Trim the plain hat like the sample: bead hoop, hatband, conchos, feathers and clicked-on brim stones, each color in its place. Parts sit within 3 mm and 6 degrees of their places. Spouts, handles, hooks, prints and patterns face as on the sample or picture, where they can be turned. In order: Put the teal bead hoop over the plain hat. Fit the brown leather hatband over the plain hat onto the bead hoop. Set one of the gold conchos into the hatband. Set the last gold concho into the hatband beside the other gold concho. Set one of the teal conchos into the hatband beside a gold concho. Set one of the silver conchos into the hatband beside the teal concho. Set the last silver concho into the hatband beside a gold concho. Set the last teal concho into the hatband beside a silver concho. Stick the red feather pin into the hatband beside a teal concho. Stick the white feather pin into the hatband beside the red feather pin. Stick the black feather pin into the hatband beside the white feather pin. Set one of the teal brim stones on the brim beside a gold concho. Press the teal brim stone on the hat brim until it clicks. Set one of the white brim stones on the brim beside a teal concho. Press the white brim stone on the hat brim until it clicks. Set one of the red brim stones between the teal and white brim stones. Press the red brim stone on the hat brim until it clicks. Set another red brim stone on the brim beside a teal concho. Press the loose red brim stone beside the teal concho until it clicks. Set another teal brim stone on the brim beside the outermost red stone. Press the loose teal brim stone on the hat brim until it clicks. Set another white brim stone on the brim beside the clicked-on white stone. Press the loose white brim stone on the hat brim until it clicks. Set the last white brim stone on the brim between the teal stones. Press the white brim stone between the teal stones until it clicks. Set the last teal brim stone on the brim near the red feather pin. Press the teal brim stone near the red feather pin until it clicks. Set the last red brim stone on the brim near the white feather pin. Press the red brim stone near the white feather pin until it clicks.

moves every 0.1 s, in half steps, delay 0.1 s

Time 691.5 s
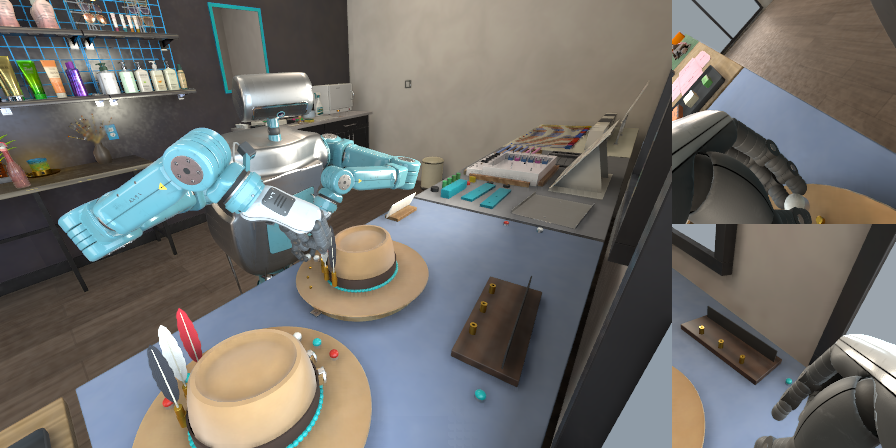C527 R487568361517591539592500460009t516530624i516564625m507544574e394557368 L475614429500600500581500559010t515466624i524442626m506441625e551576486

hold
L500500500i498507497
hold
hold
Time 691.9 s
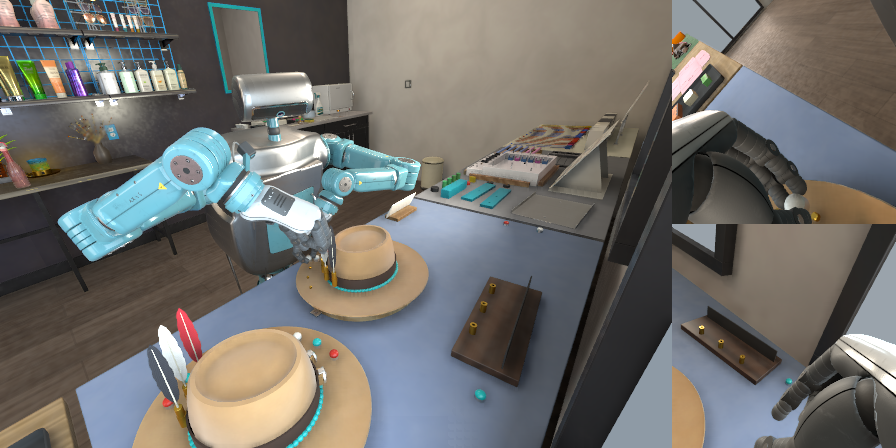C527 R487568361517591539592500460009t516530624i516564625m507544574e394557368 L475615429500600500581500559010t515467624i524443625m506441625e551577486

hold
L501498498
hold
hold
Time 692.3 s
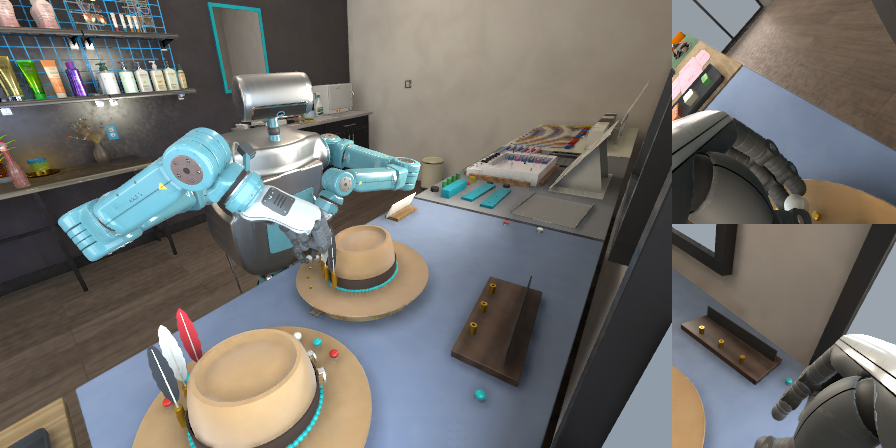C527 R487568361517591539592500460009t516530624i516564625m507544574e394557368 L475615429500600500581500559010t515467624i524443625m506441625e551577486

hold
L499512502
L500524503
L500526503
L500522500
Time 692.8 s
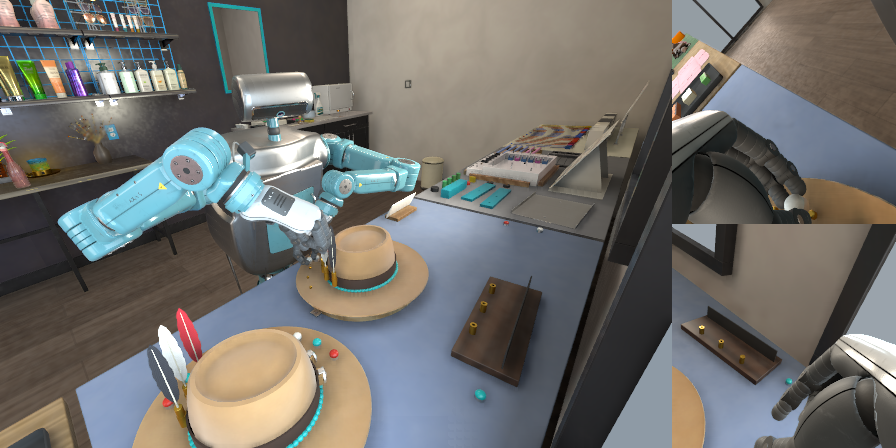C527 R487568361517591539592500460009t516530624i516564625m507544574e394557368 L475617429500600500581500559010t515467624i524443625m506441625e551578487

L500518500
L500514500
hold
L500502500
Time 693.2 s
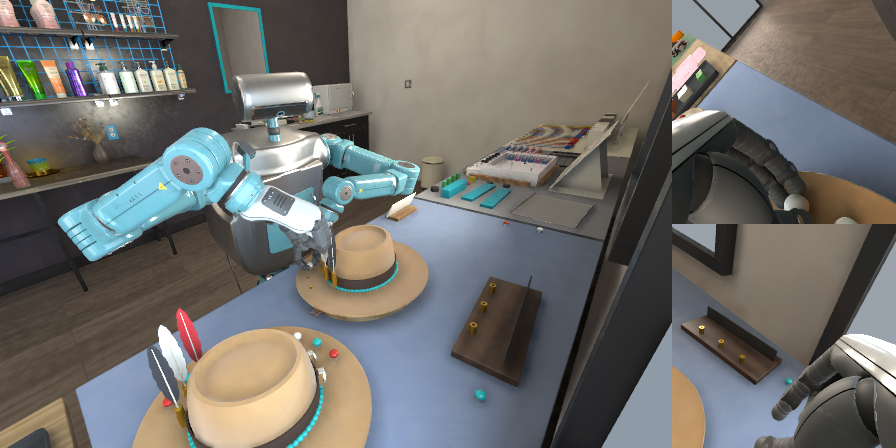C527 R487568361517591539592500460009t516530624i516564625m507544574e394557368 L475621429500600500581500559010t515467624i524443625m506441625e551580487

hold
hold
Lt501494499i499503500m500503499
Lt500501500i500501500m500501500
Li500499500m500499500
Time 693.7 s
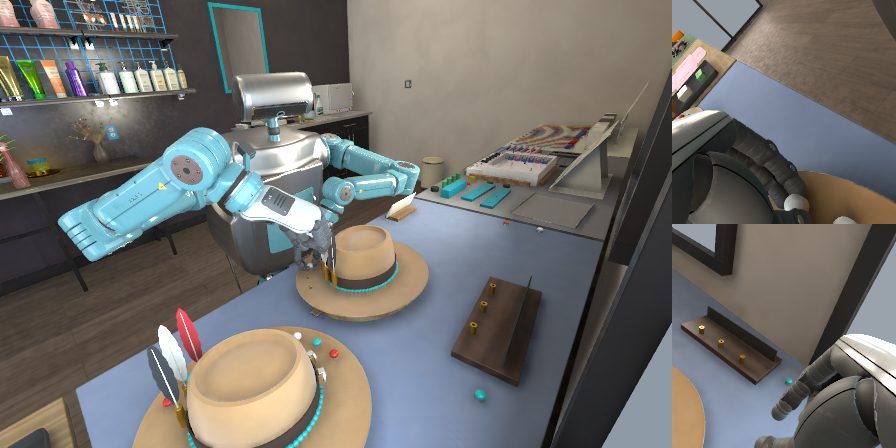C527 R487568361517591539592500460009t516530624i516564625m507544574e394557368 L475621429500600500581500559011t515468624i524443626m506441625e551580487

Lt500501500i500498500m500498500
Lt500501500i500497500m500497500
hold
hold
Li500497500m500498500
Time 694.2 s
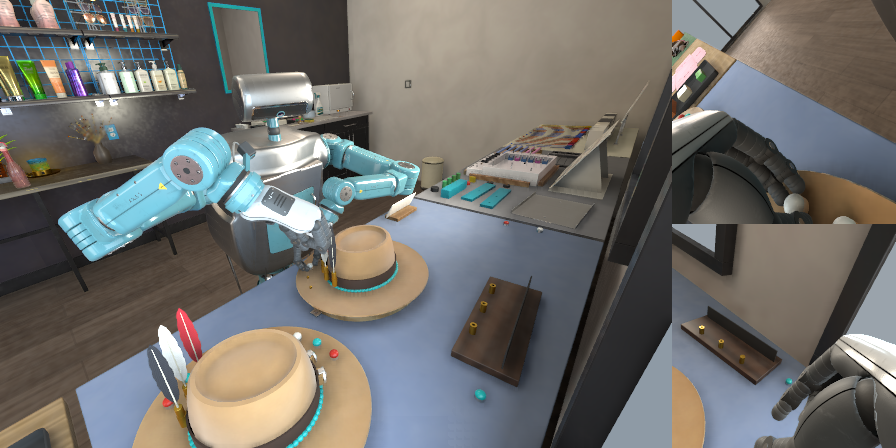C527 R487568361517591539592500460009t516530624i516564625m507544574e394557368 L475621429500600500581500559016t515470624i524440625m506438626e551581487

L500494500
L498482499
L498478499
hold
hold
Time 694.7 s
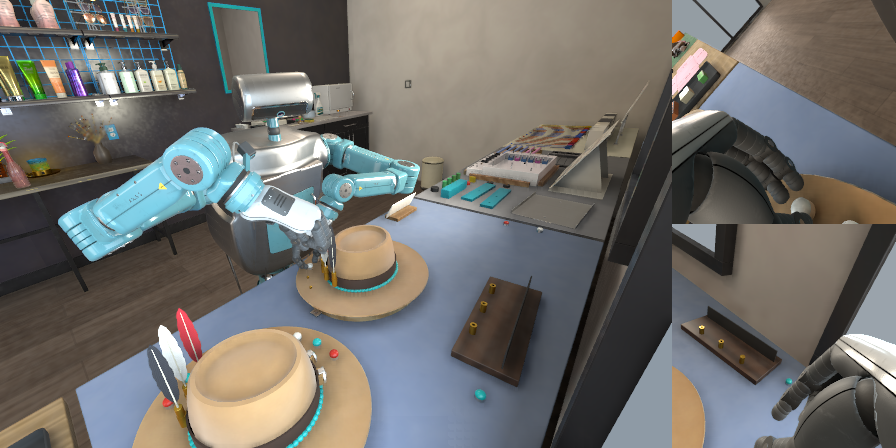C527 R487568361517591539592500460009t516530624i516564625m507544574e394557368 L475618429500600500581500559018t515470624i524437625m506437626e551579487

hold
Lt500496500i500505500m500505500
hold
Lt500496501i500506500m500506500
Lt500496501i500506500m500506500
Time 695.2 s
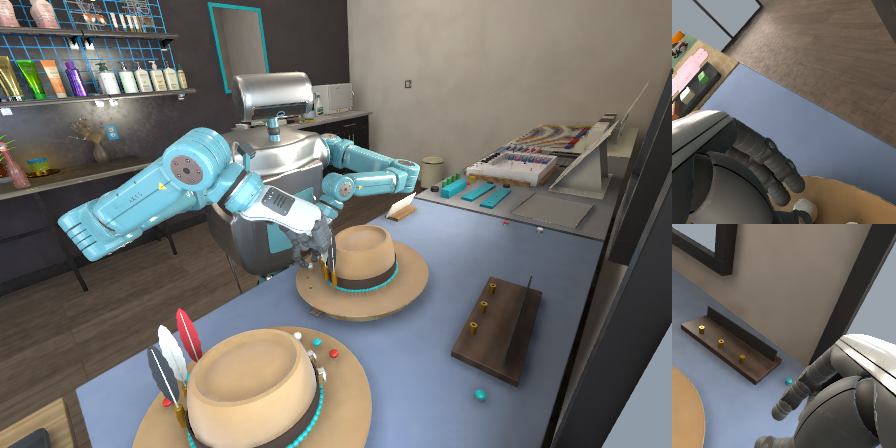C527 R487568361517591539592500460009t516530624i516564625m507544574e394557368 L475618429500600500581500559012t515467624i524440626m506440626e551579487

Lt500496500i500506500m500506500
Lt500494500i500506500m500506500
L500504500t500494499m500501499
L500512500t500494499m500500499
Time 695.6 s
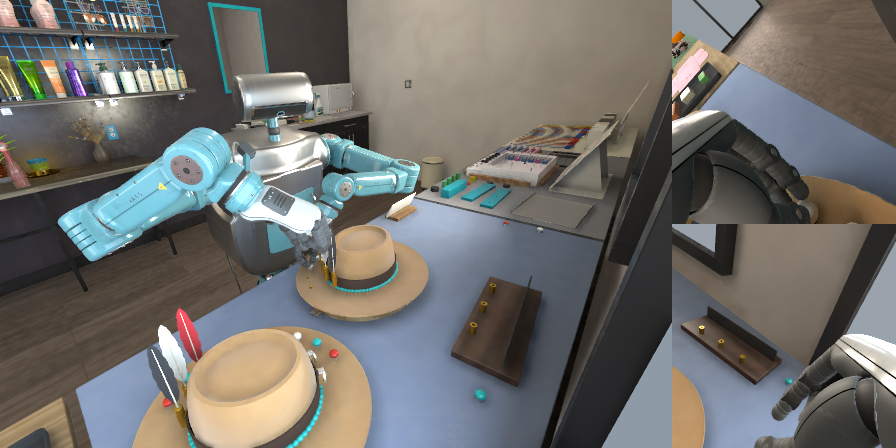C527 R487568361517591539592500460009t516530624i516564625m507544574e394557368 L475618429500600500581500559001t515462625i524447626m506446626e551579487

L502520501t501494497i498504498m500505497
L502524501m500505498
L502526501
L500526503
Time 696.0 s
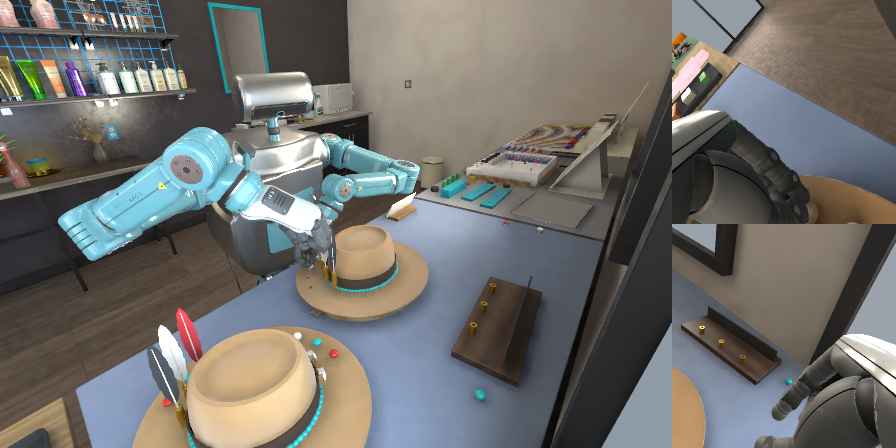C527 R487568361517591539592500460009t516530624i516564625m507544574e394557368 L475619429499600499581501559000t515461624i523451625m507446625e551580487

hold
hold
L503510502t501494499i500499500m500503500
L503494502t500501500i501493501m500496501
L500468503t500509500i502485501m500489500
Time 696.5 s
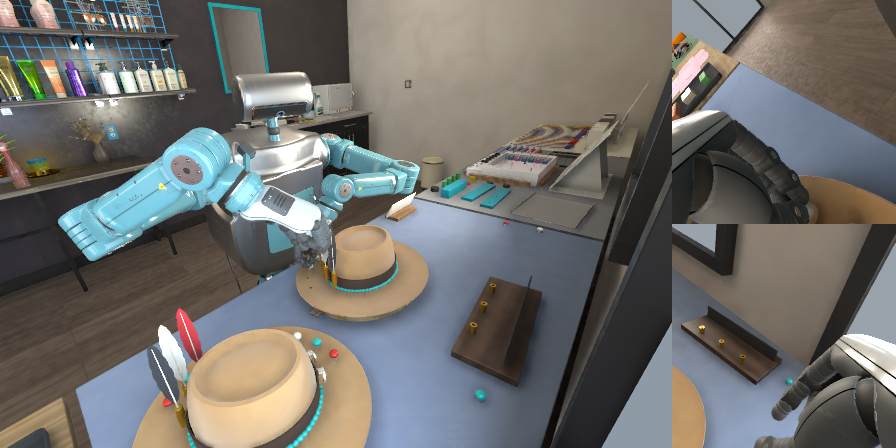C527 R487568361517591539592500460009t516530624i516564625m507544574e394557368 L474619429500600499581501559000t515461624i523451625m507446625e551579487

L500440503t500513501i501485501m500487500
L500416500i500489500
L500404500t500505500e498438489
L500408500e499438492
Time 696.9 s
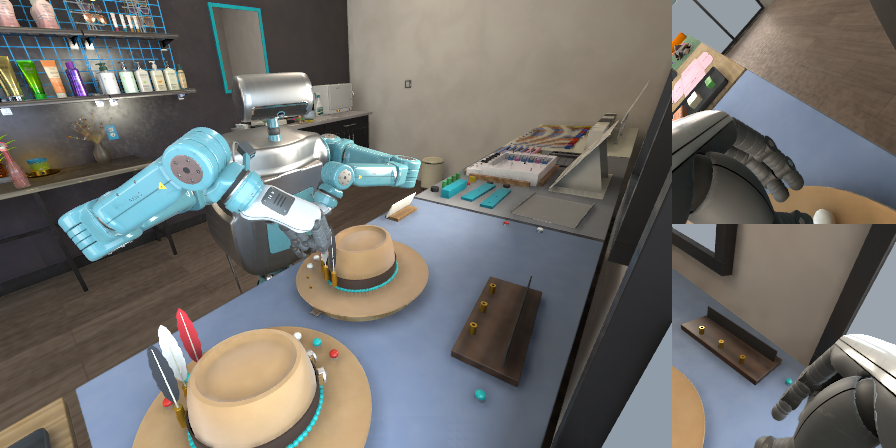C527 R487568361517591539592500460009t516530624i516564625m507544574e394557368 L475608429500600500581500559022t515471625i524435626m507434625e551573485

L500420500
L500442500
L498460499
L500480500
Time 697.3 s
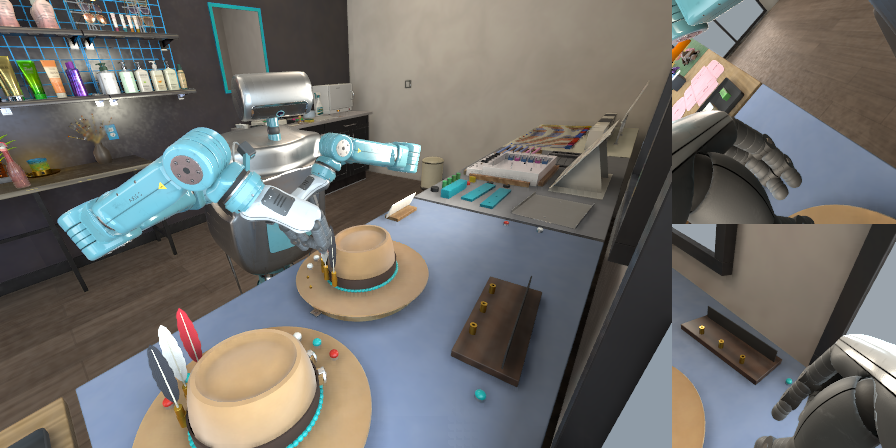C527 R487568361517591539592500460009t516530624i516564625m507544574e394557368 L475591429500600500581500559025t515473624i524433625m507433625e550562483

L500494500
hold
hold
B501503500
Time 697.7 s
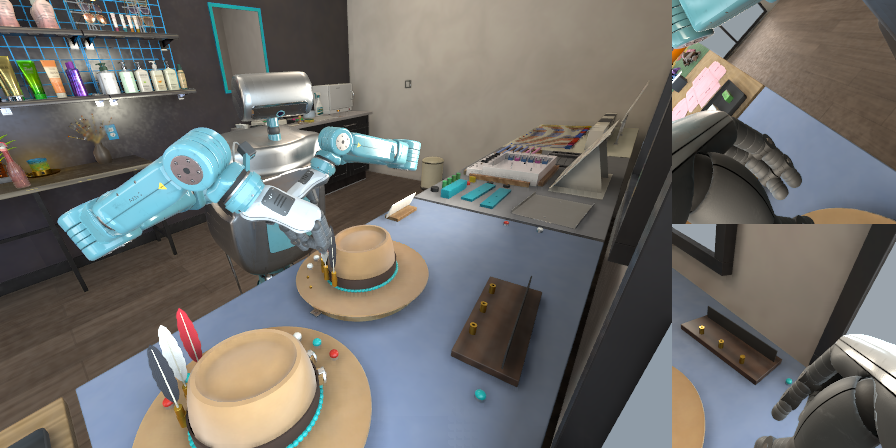C527 R487568361517591539592500460009t516530624i516564625m507544574e394557368 L475588429500600500581500559025t515473624i524433625m507433625e550561483

B503513500
B506528500
B509541500
B511550500
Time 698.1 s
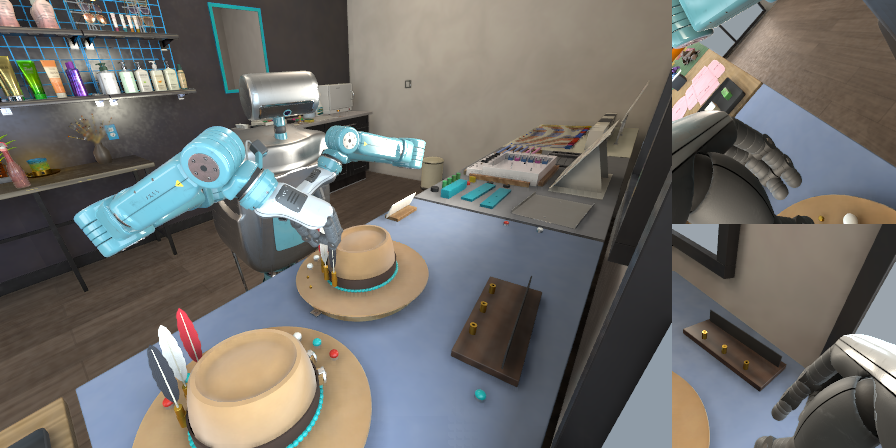C527 R494568365517591539591500460009t516530624i516564625m507544574e399557372 L481588434500600500581500559025t515473624i524433625m507433625e555561486

B512555500
B512556500
B511552500
B510544500
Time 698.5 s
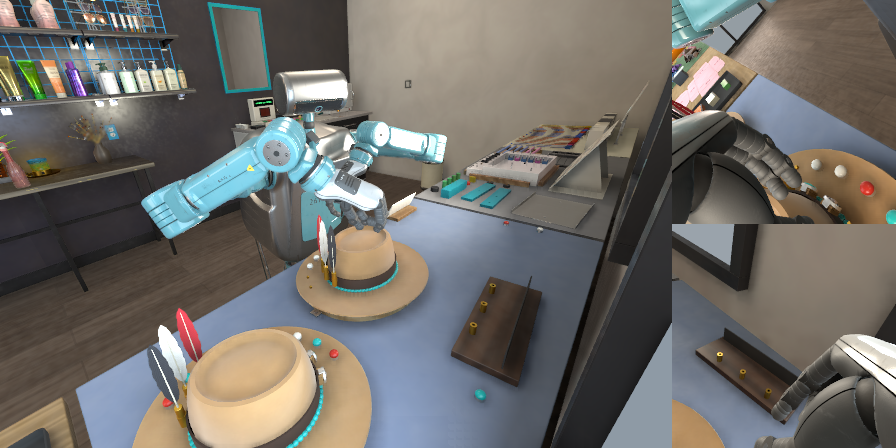C527 R515568380517591539592500460009t516530624i516564625m507544574e419557385 L503588448500600500581500559025t515473624i524433625m507433625e575561500

B507533500
B504520500
hold
hold
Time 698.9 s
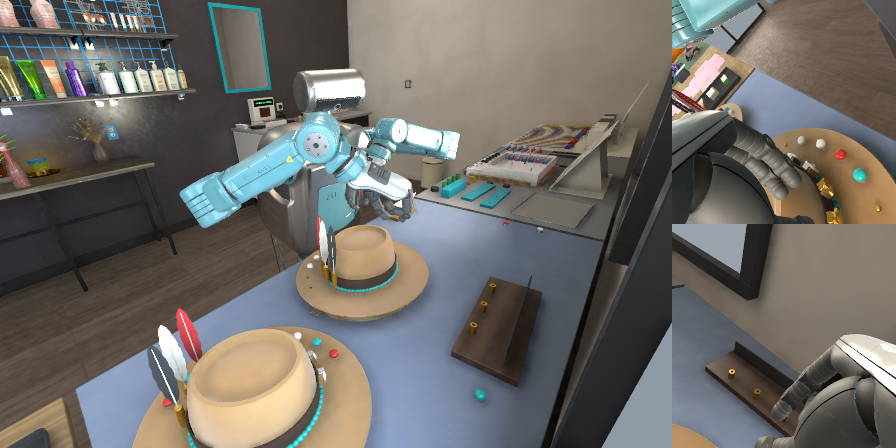C527 R526568387517591539592500460009t516530624i516564625m507544574e432557395 L514588456499600500581501559025t515473624i524433625m507433625e589561509

hold
hold
hold
hold
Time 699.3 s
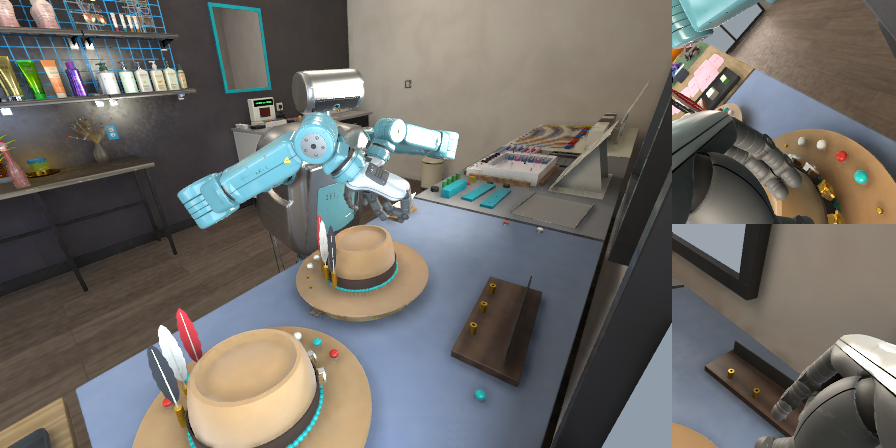C527 R525568387517591539592500460009t516530624i516564625m507544574e432557394 L513588455500600500581500559025t515473624i524433625m507433625e588561509

hold
hold
L513502502500496500500
L531506506500490500500
L554512508500482500500
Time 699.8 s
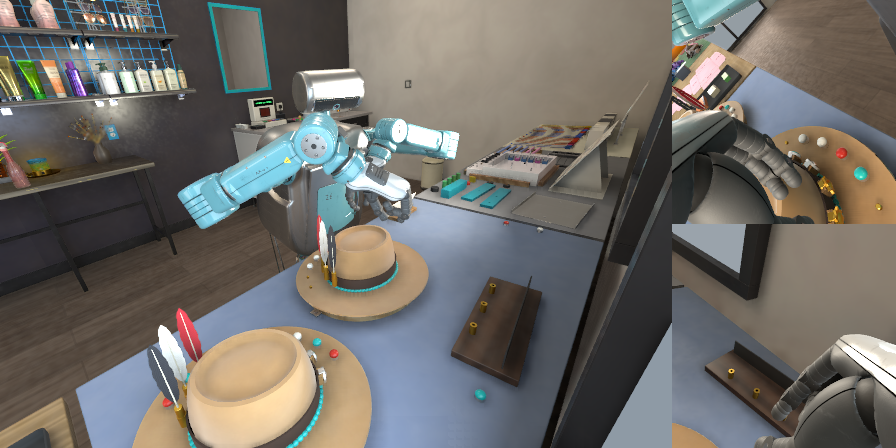C527 R525568387517591539592500460009t516530624i516564625m507544574e432557394 L515588455500600500579500561025t515473624i524433625m507433625e589561510

L573516513500476500500
L595520517500470500500
L612522518500464500500
L621524519500462500500
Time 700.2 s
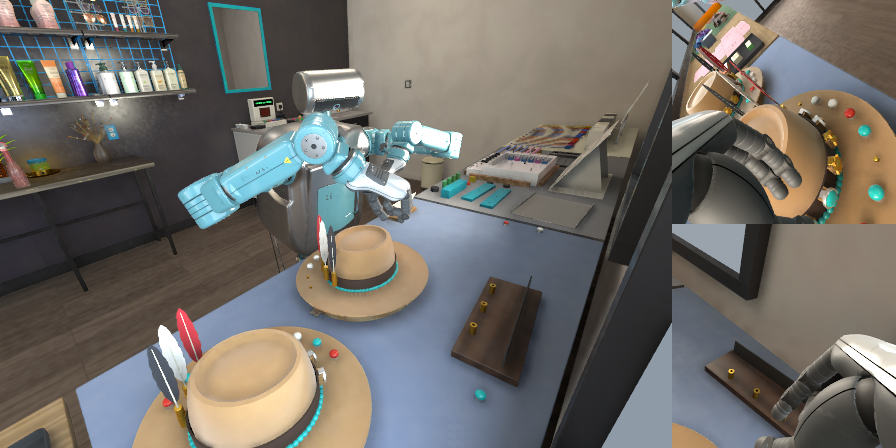C527 R525568387517591539592500460009t516530624i516564625m507544574e432557394 L532592458500600500566501575025t515473624i524433625m507433625e596564522

L623526520501460498500
L624526522501460498500e521508594
L624526522500460500500e515506589
L625526520500460500500
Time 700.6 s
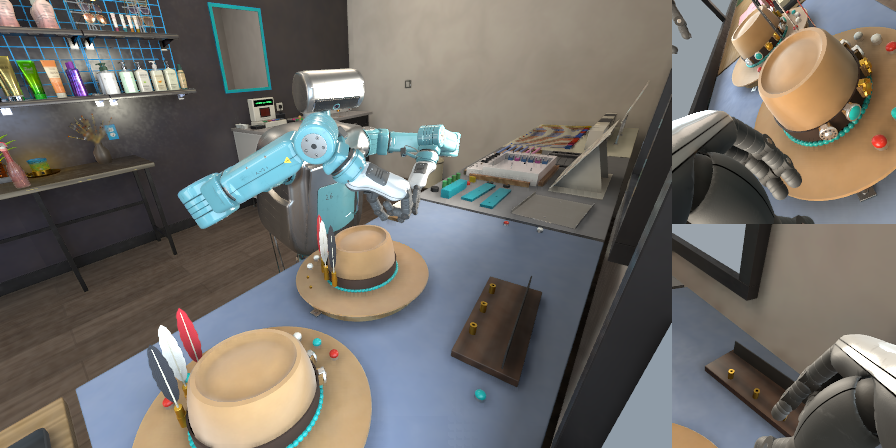C527 R525568387517591539592500460009t516530624i516564625m507544574e432557394 L559597462500600500542501591025t515473624i524433625m507433625e603568542

L625526520501458498500
L624526522501458498500
L624526522500460500500
L625526520500460500500
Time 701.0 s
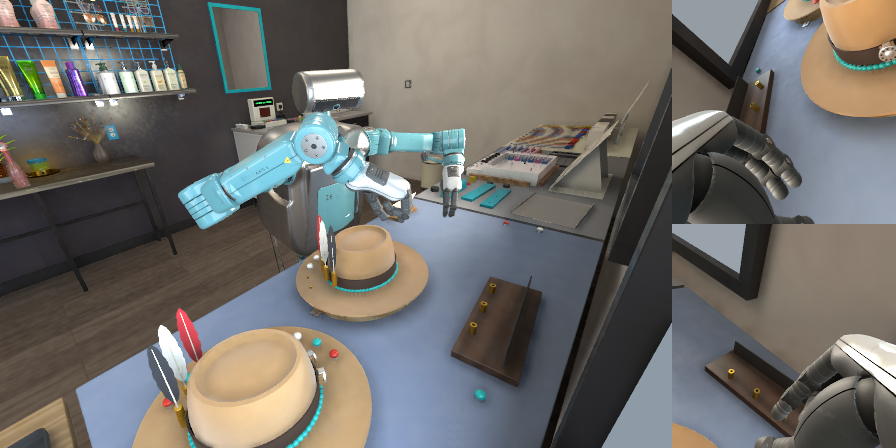C527 R525568387517591539592500460009t516530624i516564625m507544574e432557394 L585603467499600500512500599025t515473624i524433625m507433625e604570558

L625526520501460498500
L624526522500460497500e496498525
L624524522500460497500
L624524522501460498500
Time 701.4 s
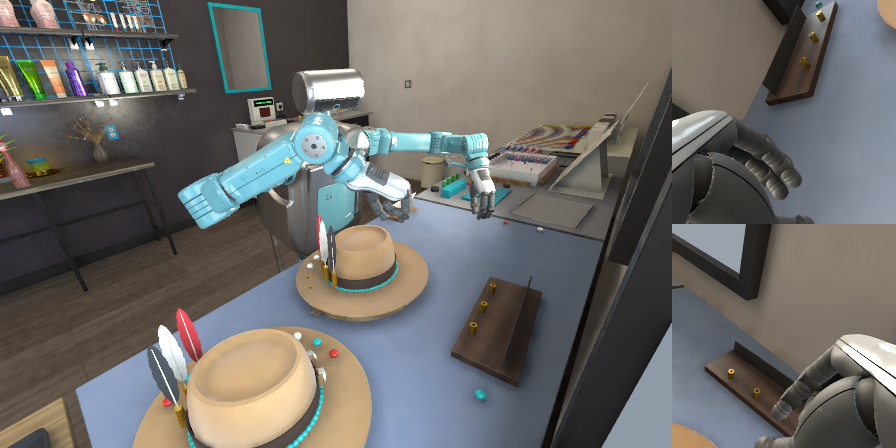C527 R525568387517591539592500460009t516530624i516564625m507544574e432557394 L612609471500600500483500599025t515473624i524433625m507433625e603571566

L624526519500460500500
L624526519498458499500
L624526519500458497500
L621524519501460498500
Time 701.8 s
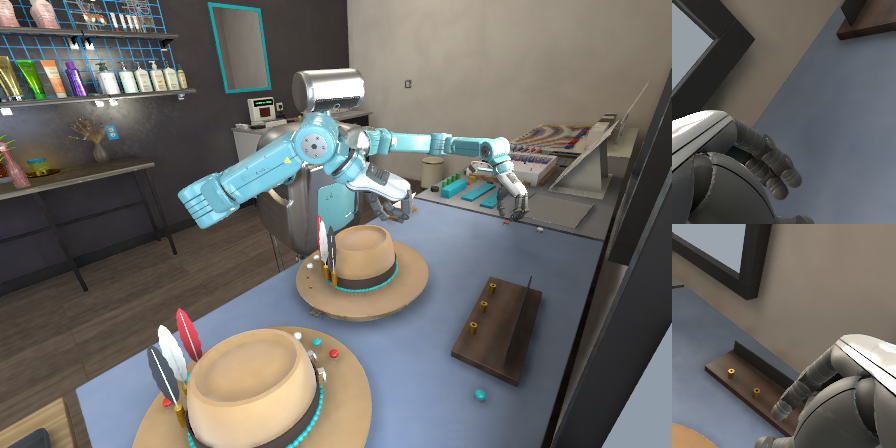C527 R525568387517591539592500460009t516530624i516564625m507544574e432557394 L639614476499600500454500589025t515473624i524433625m507433625e603572565

L615524517500464500500
L598520514500468497500e503498457
L578516509500474497500e501494458
L556510505500482497500
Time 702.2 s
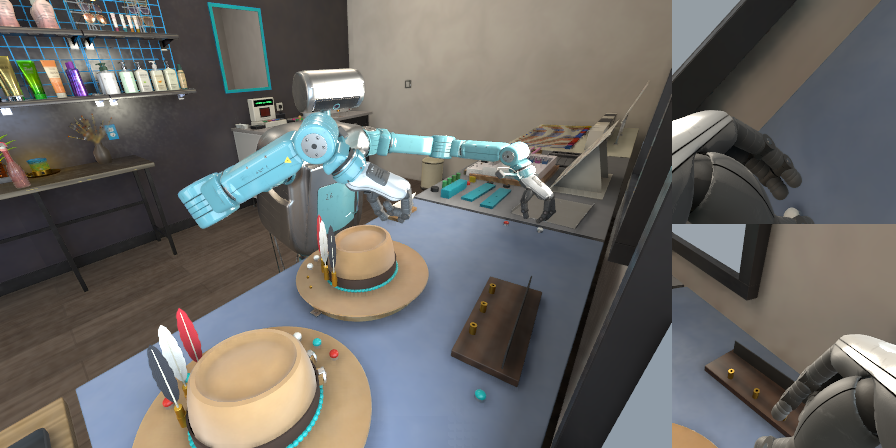C527 R525568387517591539592500460009t516530624i516564625m507544574e432557394 L662619480499600500433499574025t515473624i524433625m507433625e604573557

L538508503500488500500
L517502501
L504500498500498497500
hold
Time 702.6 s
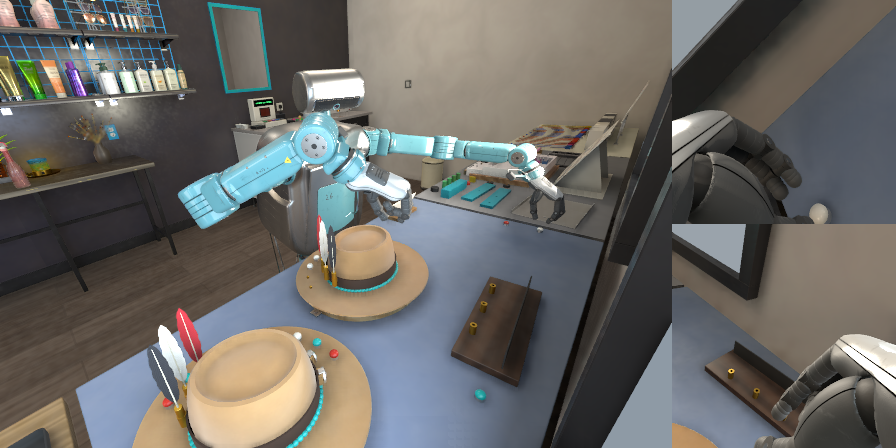C527 R525568387517591539592500460009t516530624i516564625m507544574e432557394 L669620480499600500428500569025t515473624i524433625m507433625e604572551

L500500500500500500500
hold
hold
L498512499
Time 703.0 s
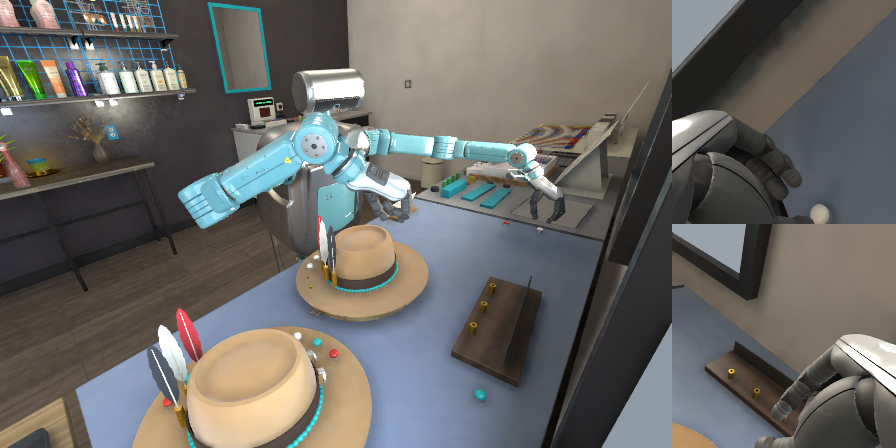C527 R525568387517591539592500460009t516530624i516564625m507544574e432557394 L669620480500600500427500569025t515473624i524433625m507433625e604573551

L500524497
L501534498
L500536500
L500532500
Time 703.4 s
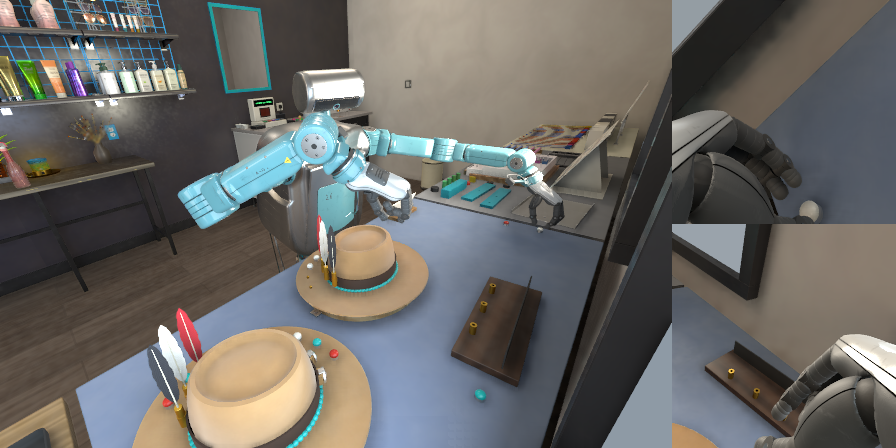C527 R525568387517591539592500460009t516530624i516564625m507544574e432557394 L669626480500600500428500569025t515473624i524433625m507433625e603574550

L500524500
hold
L500504500
hold
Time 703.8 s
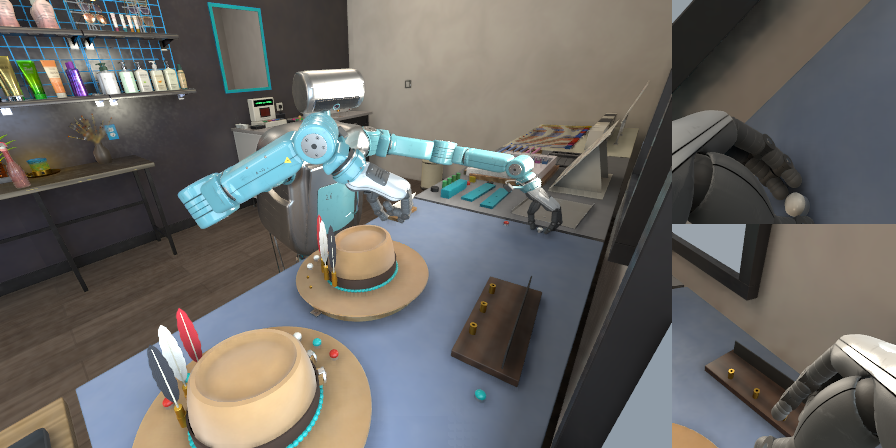C527 R525568387517591539592500460009t516530624i516564625m507544574e432557394 L669630480500600500428500569025t515473624i524433625m507433625e603577550

hold
Lt500495500i500505500m500505500
hold
Li500505500m500505500
Lt500496500i500505500m500505500
Li500505500m500505500
